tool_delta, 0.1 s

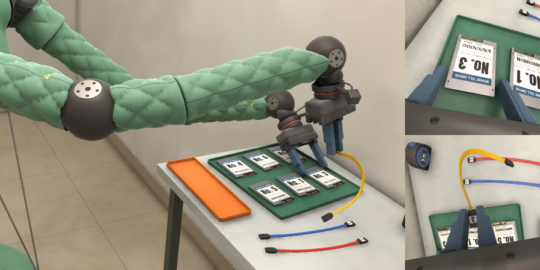R 347 482 1031, 27 95 -13, -79 15 -59, 13. L 373 651 1250, 46 62 -64, -81 0 -59, 76. Camera 671, 4 42 91, 100 -10 0

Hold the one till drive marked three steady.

R500500500500500500487 L500500500500500500500
